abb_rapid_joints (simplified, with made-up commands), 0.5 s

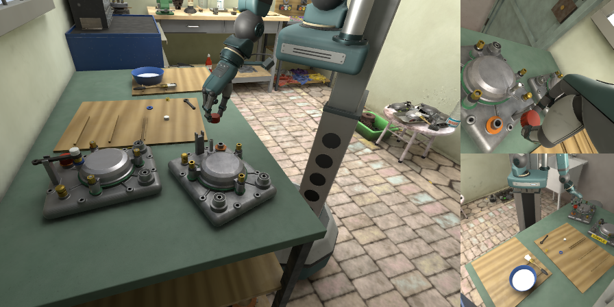R joints -72 36 131 -25 -8, 190 439 938, 9 -1 -100, 19 98 0, 13, tips 16 28 124, 16 67 125, 7 45 62. Torso joints 747. Base. Camera -133 946 1251, 38 -71 -59, -86 -50 6
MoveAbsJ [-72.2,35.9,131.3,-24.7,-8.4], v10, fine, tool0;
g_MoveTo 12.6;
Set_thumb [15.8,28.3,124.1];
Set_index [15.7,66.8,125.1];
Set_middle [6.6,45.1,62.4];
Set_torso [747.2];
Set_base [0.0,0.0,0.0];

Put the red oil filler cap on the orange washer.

MoveAbsJ [-75.0,45.4,129.0,-31.6,-7.8], v150, fine, tool0;
g_MoveTo 0.0;
Set_thumb [17.2,43.4,120.1];
Set_index [17.6,51.8,121.1];
Set_middle [6.6,45.1,62.3];
Set_base [-0.1,0.0,0.0];
